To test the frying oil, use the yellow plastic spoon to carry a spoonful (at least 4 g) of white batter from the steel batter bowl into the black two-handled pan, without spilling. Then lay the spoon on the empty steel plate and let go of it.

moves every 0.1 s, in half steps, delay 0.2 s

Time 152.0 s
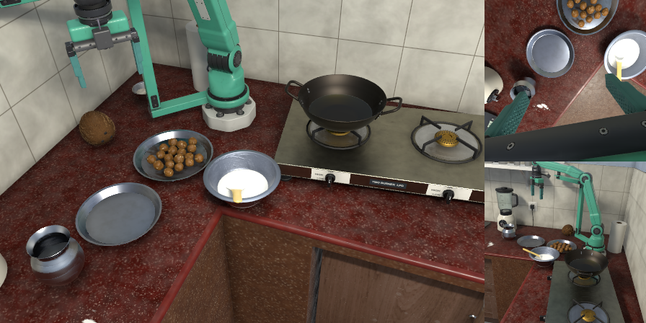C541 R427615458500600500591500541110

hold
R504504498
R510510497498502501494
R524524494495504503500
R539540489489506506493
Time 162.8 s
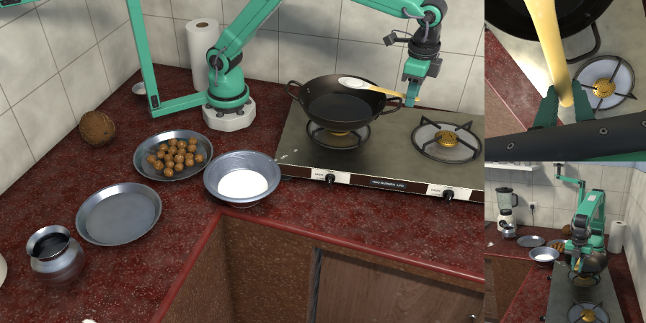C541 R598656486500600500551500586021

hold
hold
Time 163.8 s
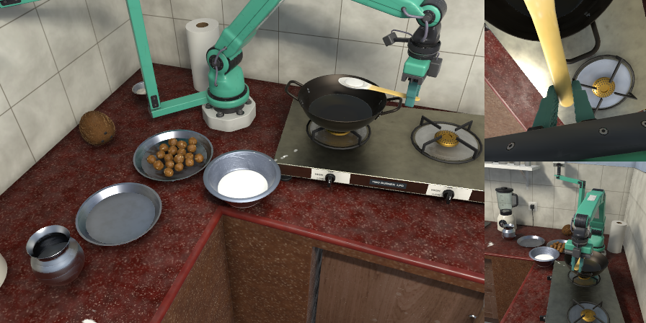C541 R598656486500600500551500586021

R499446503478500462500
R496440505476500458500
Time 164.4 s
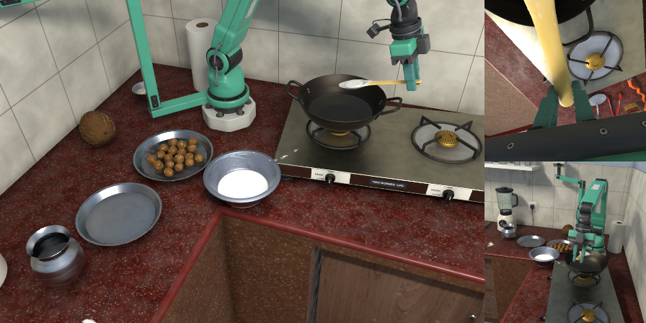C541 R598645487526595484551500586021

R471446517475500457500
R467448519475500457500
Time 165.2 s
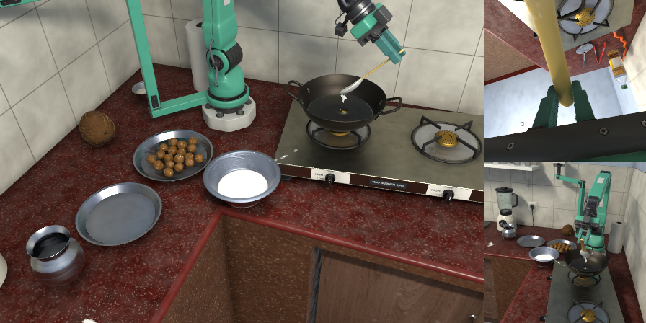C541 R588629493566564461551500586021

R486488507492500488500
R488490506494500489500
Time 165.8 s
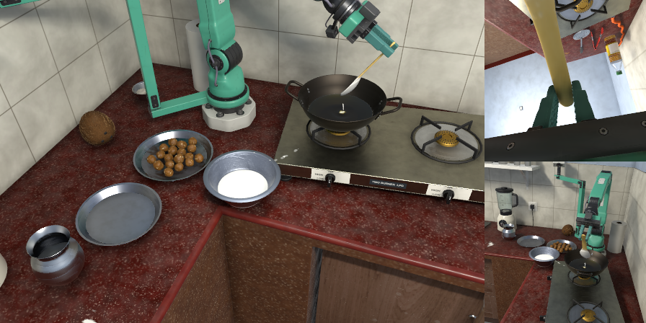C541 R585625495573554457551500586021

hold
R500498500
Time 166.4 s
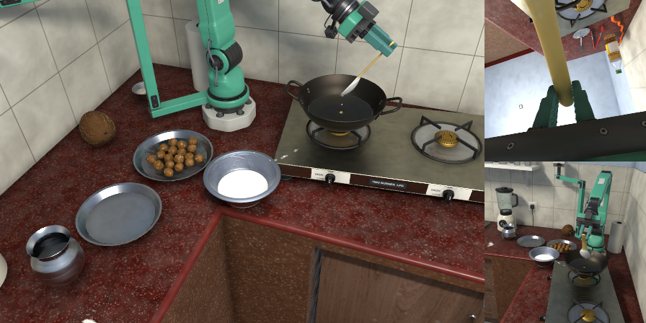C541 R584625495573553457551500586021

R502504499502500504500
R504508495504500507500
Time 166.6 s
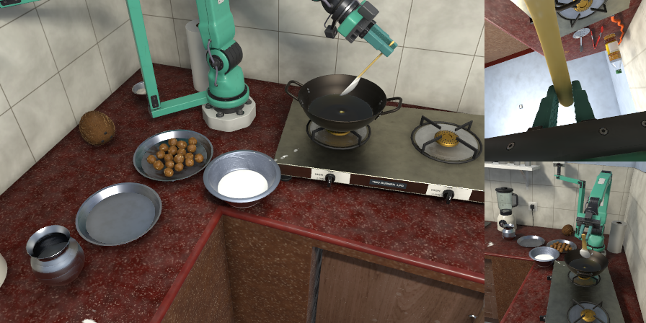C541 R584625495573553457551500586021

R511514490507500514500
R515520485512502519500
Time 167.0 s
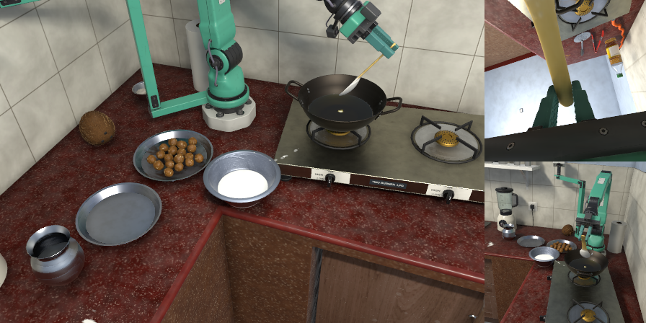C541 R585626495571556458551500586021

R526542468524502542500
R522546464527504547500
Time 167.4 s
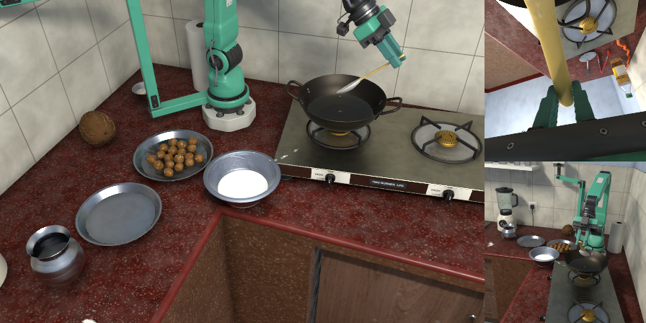C541 R589632490557574465552500585021

R454556445527508547500
R425558438526510545500
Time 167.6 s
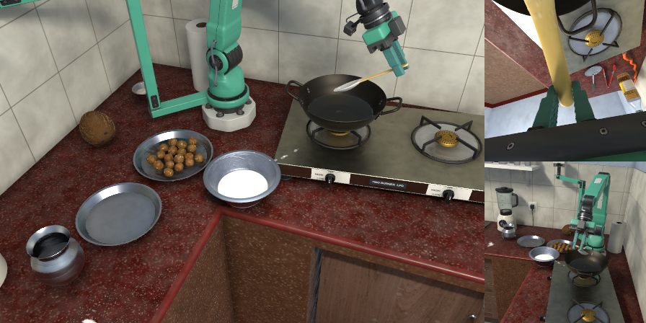C541 R590636487546584471553501585021

R395560433524512542500
R373558429524514537500
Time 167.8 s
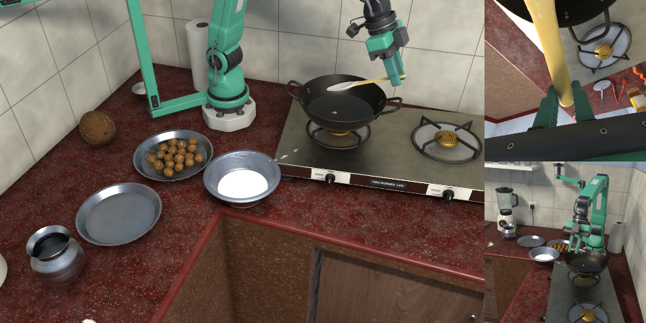C541 R586641482533591477555501584021

R358558427521516532500
R350558427519516524500
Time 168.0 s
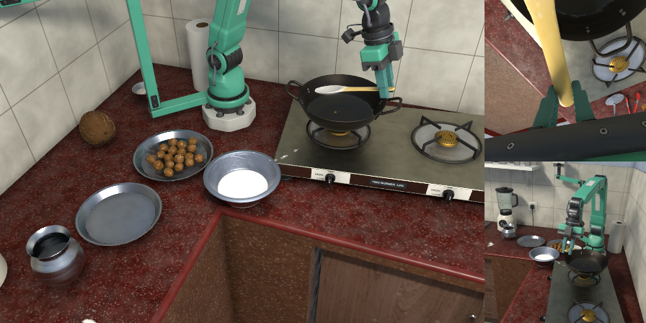C541 R580644478524595481557502582021

R346558429514516518500
R345558432511516512500
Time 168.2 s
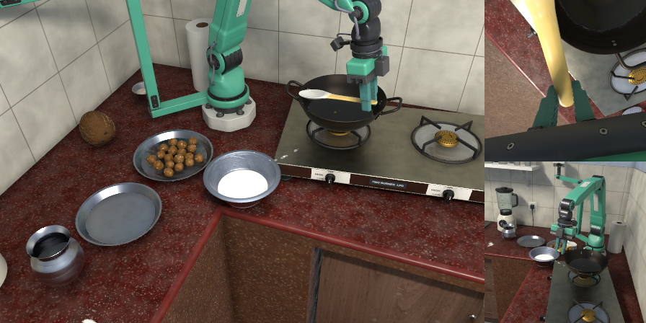C541 R566650471513598487561502579021

R346558433506516508500
R345556436503518505500
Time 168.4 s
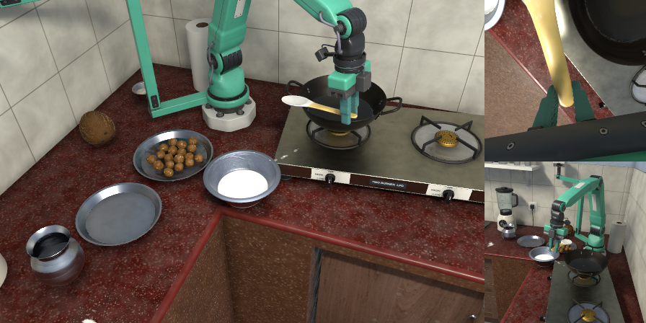C541 R557654467508599490563502577021

R345556436501518502500
R345554436499518503500
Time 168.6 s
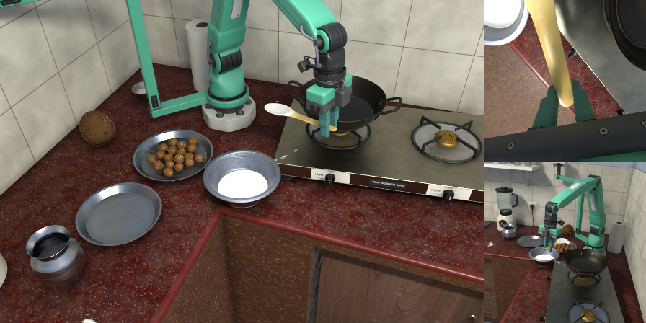C541 R542660460505600493567502574021

R346556438499518503500
R344556439499518503500
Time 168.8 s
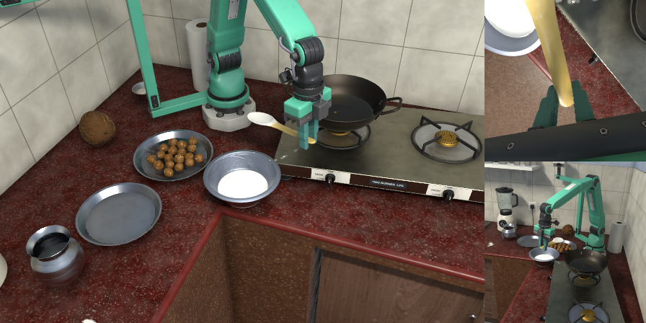C541 R529664455503600493571503570021

R344556439499518503500
R343554437499518503500
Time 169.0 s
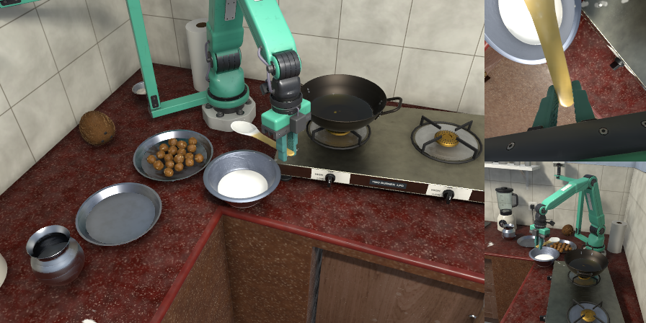C541 R517669451503600493574503567021

R343554437499518503500
R343552437498518501500
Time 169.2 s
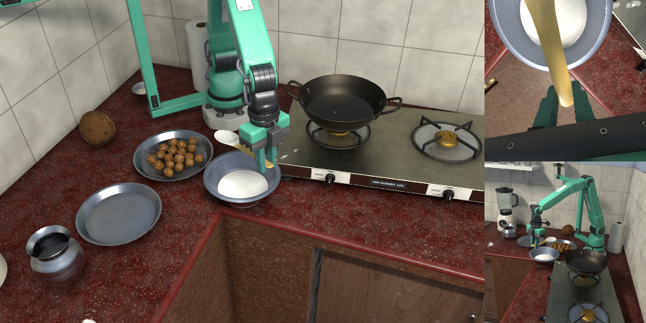C541 R504673446502600493578503563021

R343552440498518501500
R343550440498520501500
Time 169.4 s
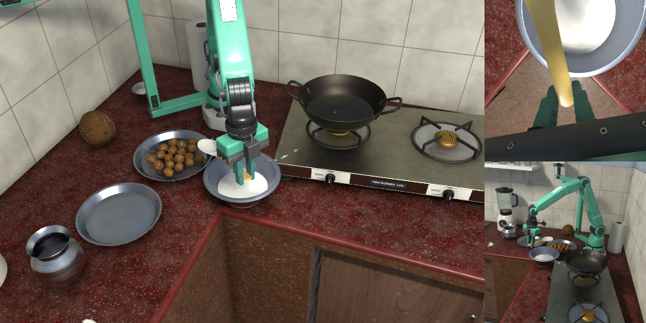C541 R495677442501600493580503560021

R340548439498520501500
R340544439496520502500
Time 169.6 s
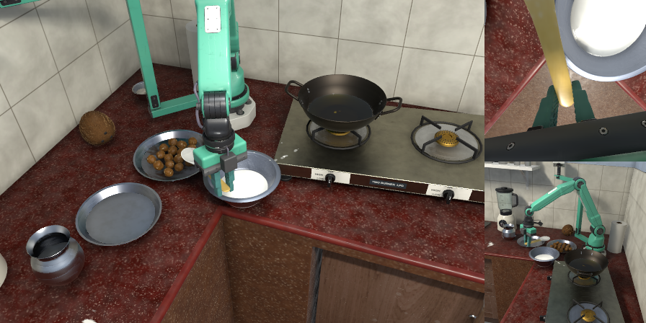C541 R479682436500600493584504555021

R338544440496520502500
R341542441496520502500
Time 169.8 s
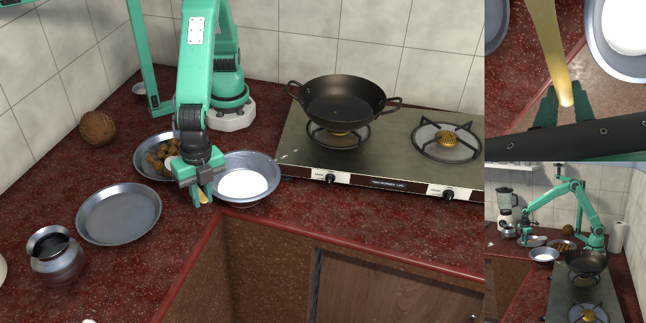C541 R467686431499600493587504550021

R348540446496518502500
R361538448496514502500
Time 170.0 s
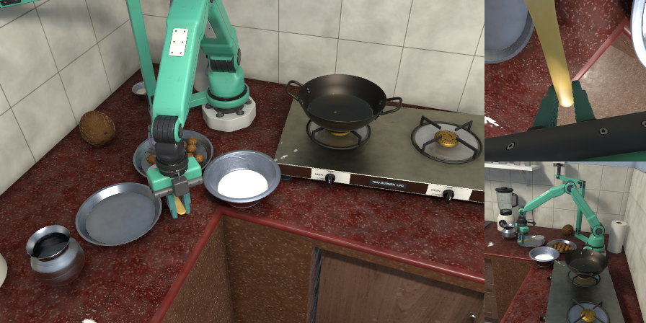C541 R454689427499600493589505545021

R380532456496512502500
R402526463496508502500
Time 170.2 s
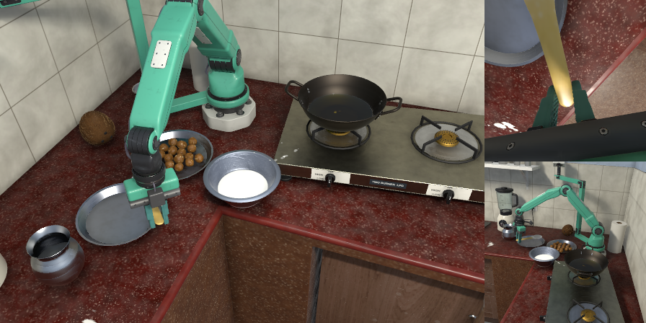C541 R442693423498600492591505540021

R427518472496506502500
R450512481498504501500
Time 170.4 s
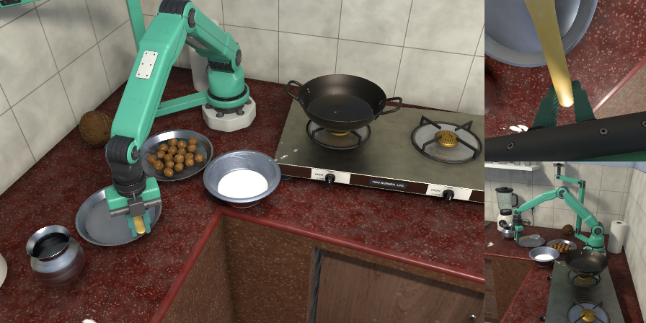C541 R432695419497600492593506537021

R472508490
hold
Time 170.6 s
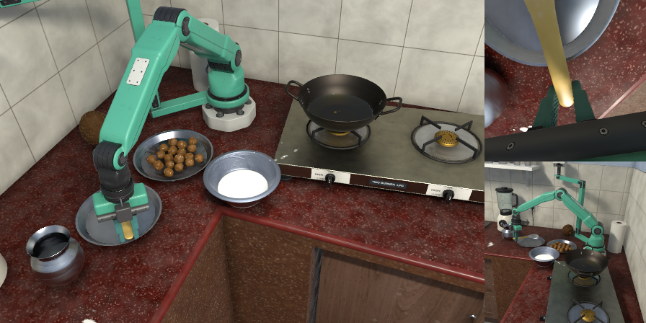C541 R426697417497600491593506536021

hold
hold
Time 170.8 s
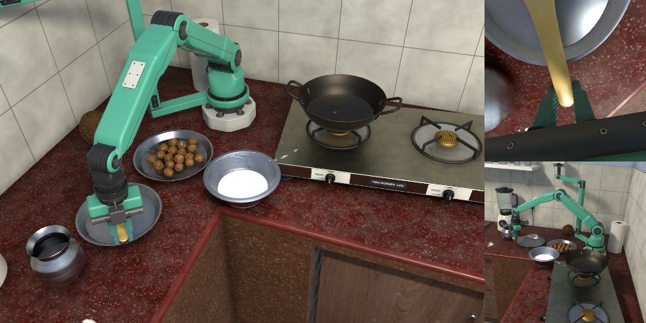C541 R424697416496600491593506535021

hold
hold
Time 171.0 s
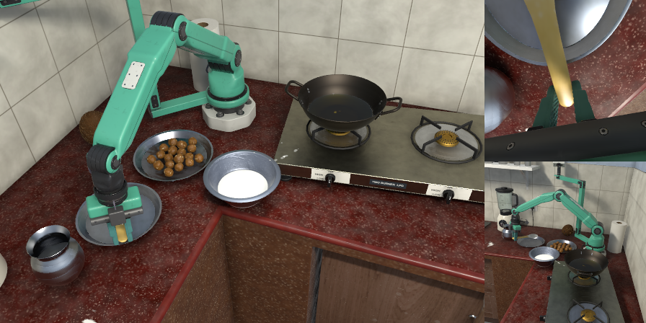C541 R424697416496600491593506535021

hold
hold
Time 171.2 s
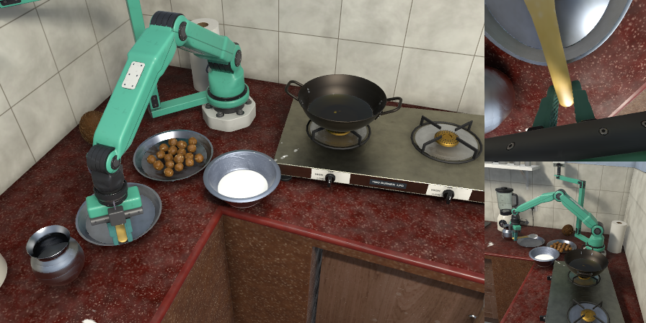C541 R424697416496600491593507535021

hold
hold
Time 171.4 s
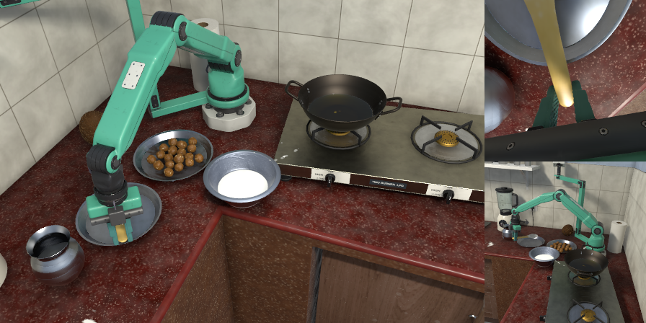C541 R424698416496600491593507535021

hold
hold
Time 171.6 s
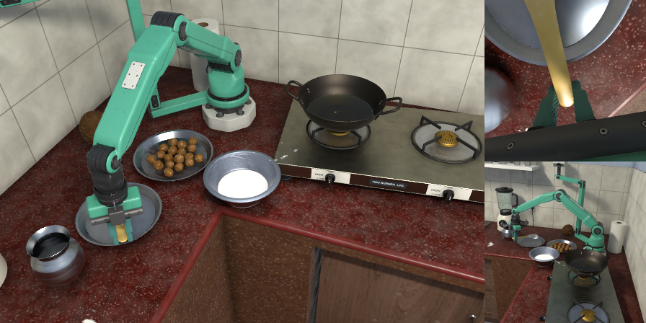C541 R424697416496600491593506535021

hold
R498508501
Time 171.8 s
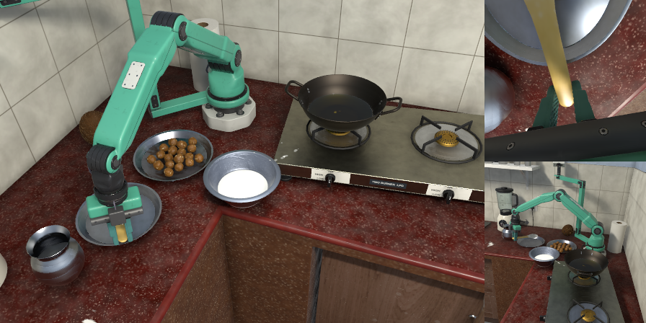C541 R424697416496600491593506535021

R498520501
R497536504
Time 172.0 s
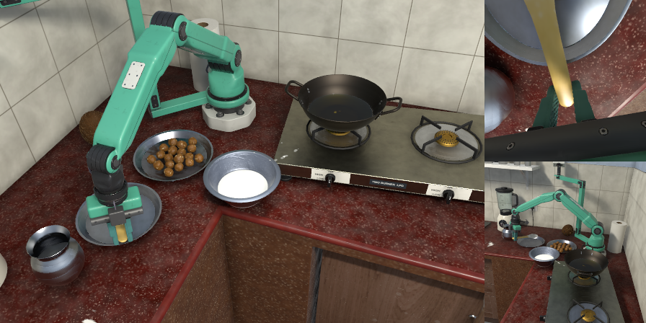C541 R424697416496600491593507535021

R497544504
R499544503
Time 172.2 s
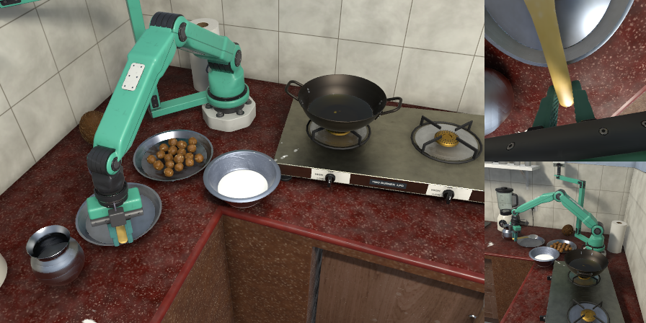C541 R423699416496600491593506535021

R499536503
R500526500
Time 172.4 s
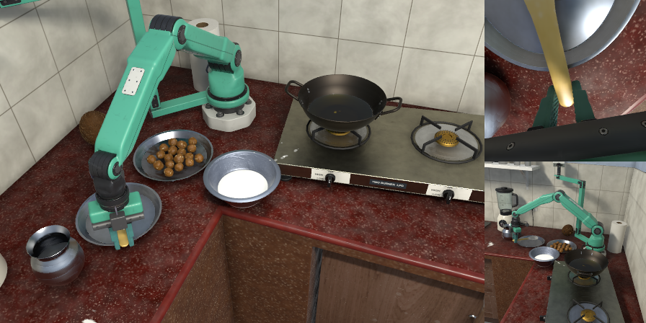C541 R423703417496600491593506535021

R500516500
hold
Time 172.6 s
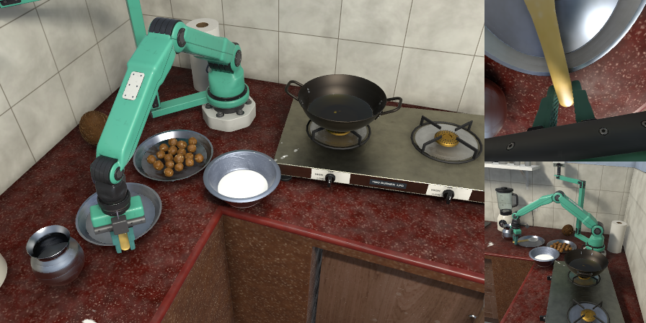C541 R423706417496600491593506535021

R500504500
hold
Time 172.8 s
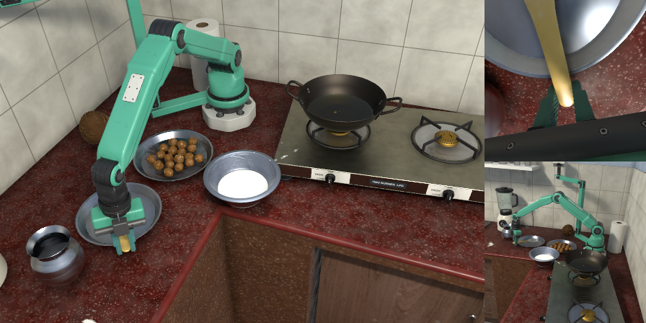C541 R423707417496600491593507535021

hold
hold
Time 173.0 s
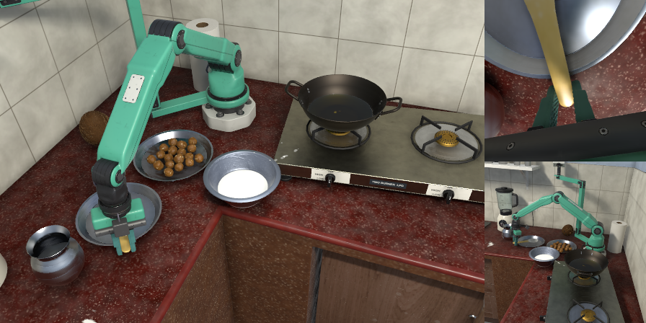C541 R423707417496600491593507535021

hold
R500500500500502500525
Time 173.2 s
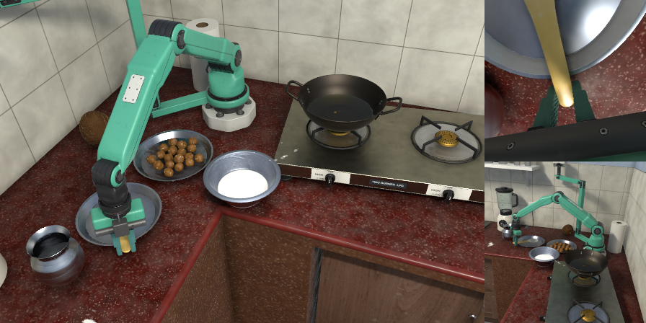C541 R423707417496600491593507535021

R498498501
R499486503
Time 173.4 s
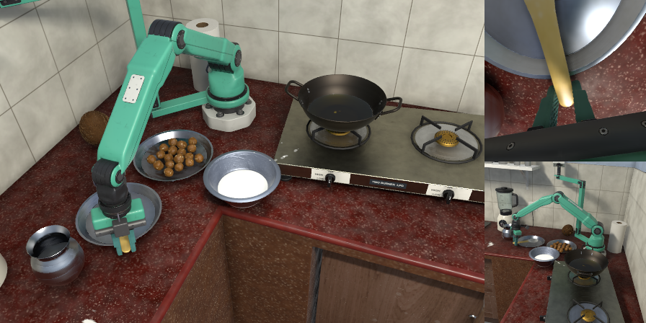C541 R423708417496600491593507535021

R499468503
R500440500
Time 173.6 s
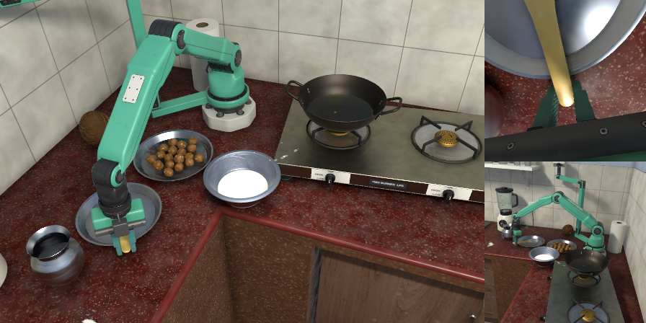C541 R423708417496600491594506534021

R500418500
R500402500
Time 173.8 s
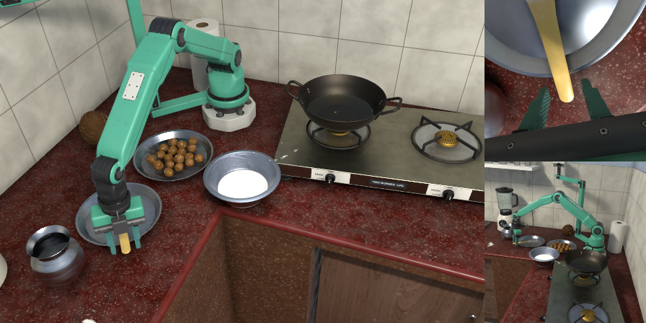C541 R423705417496600491594506534046

R500398500
R500412500
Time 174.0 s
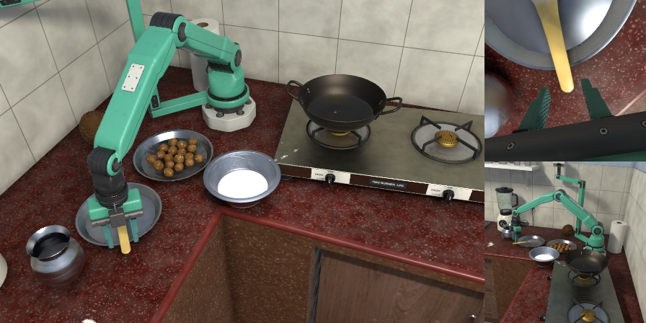C541 R423698417496600491594507534046

R500432500
R501460502
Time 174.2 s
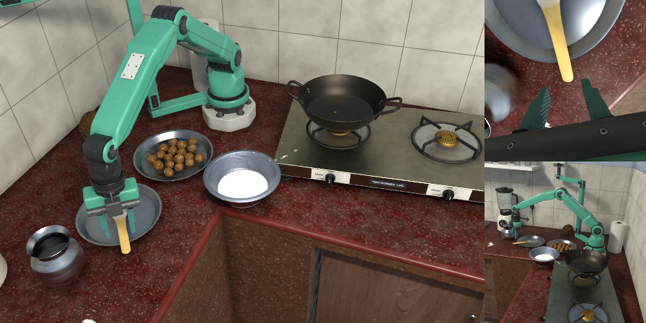C541 R423689417496600491594507534046

hold
R500494500
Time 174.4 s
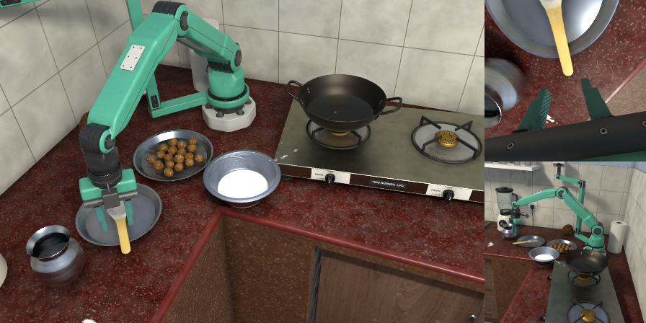C541 R423684417496600491594507534046

hold
hold
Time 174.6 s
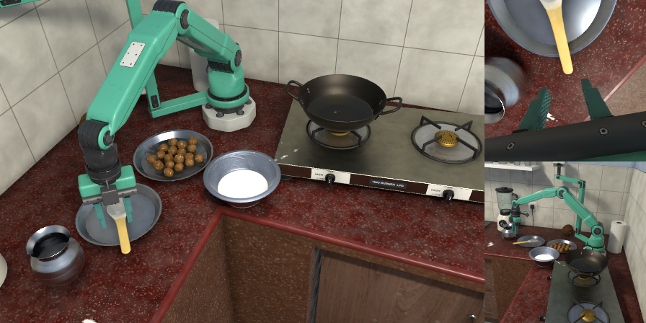C541 R423683417496600491594507534046

hold
hold
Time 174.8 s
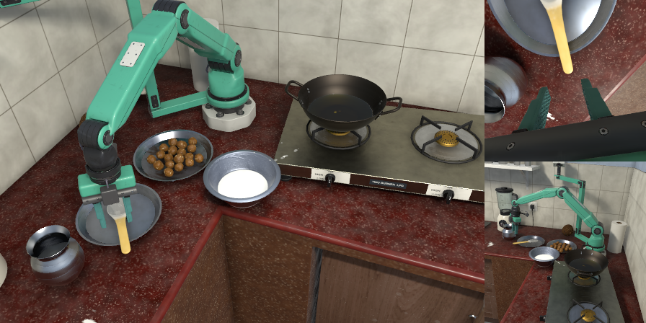C541 R423683417496600491594507534046

hold
hold
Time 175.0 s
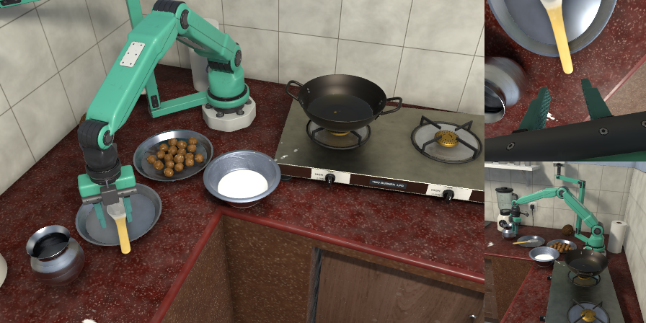C541 R423683417496600491594506534046

hold
hold
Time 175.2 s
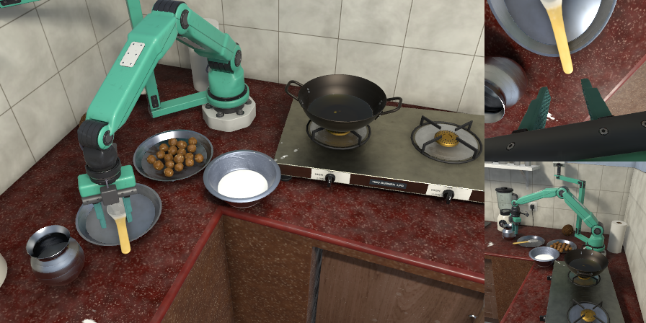C541 R423683417496600491594506534046

hold
hold
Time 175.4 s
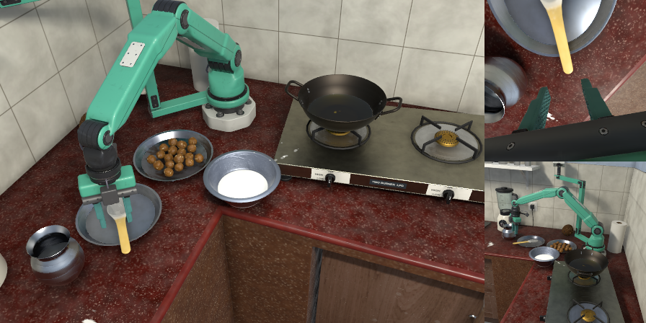C541 R423683417496600491594506534046

hold
hold
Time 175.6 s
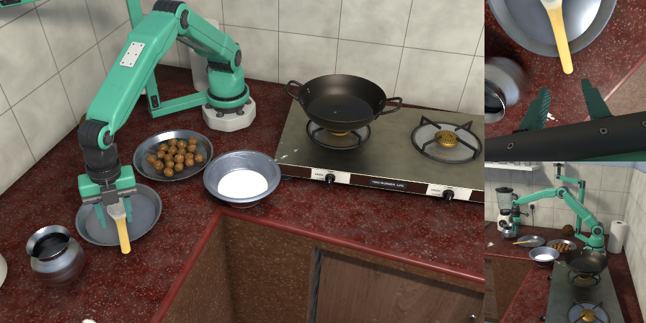C541 R423683417496600491594506534046

hold
hold
